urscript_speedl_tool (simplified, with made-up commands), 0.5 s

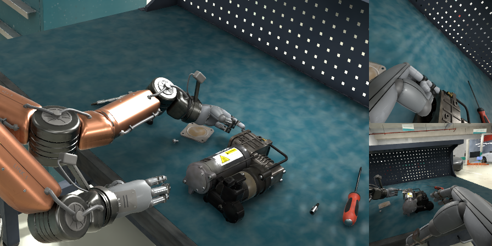R -23 697 865, 2 51 86, 98 -18 8, 81, tips 13 -10 103, 18 89 104, 3 90 105, -11 90 102. L 210 794 1237, 88 18 -43, -32 -46 -83, 0, tips 18 -37 67, 15 -38 104, 5 -37 63, -9 -34 56. Camera 874, 5 54 84, 100 -9 0

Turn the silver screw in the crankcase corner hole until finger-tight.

right: speedl(in_tool([0.000, 0.000, 0.000, 0.00, 0.00, 0.00]), a=5)
right: rq_move(0)
right: set_thumb([0.000, 0.000, 0.000])
right: set_index([0.000, 0.000, 0.000])
right: set_middle([0.000, 0.000, 0.000])
right: set_ring([0.000, 0.000, 0.000])
left: speedl(in_tool([-0.027, -0.007, 0.000, 0.00, 0.00, 0.00]), a=5)
left: rq_move(255)
left: set_thumb([0.000, 0.000, 0.000])
left: set_index([-0.001, -0.004, 0.002])
left: set_middle([0.000, 0.000, 0.000])
left: set_ring([0.000, 0.000, 0.000])
